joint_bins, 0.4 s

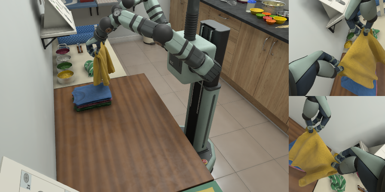R joints 169 39 40 114 63 -17 -10, 473 -258 300, 4 9 -100, 96 -27 2, 0, tips 15 38 102, 17 51 106, 4 49 105, -11 42 103. L joints 132 -8 70 56 51 -33 -46, 540 -144 300, -5 -7 -100, -75 67 -1, 0, tips 17 -37 103, 17 -49 106, 7 -46 106, -11 -40 102. Torso joints 648. Base. Camera 730 958 835, -31 -73 -60, -92 39 0

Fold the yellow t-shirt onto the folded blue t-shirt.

126 127 128 127 127 128 128 0 128 128 128 128 128 128 128 128 128 128 128 128 127 128 127 127 127 127 127 0 128 128 128 128 128 128 128 128 128 128 128 128 128 118 108 116
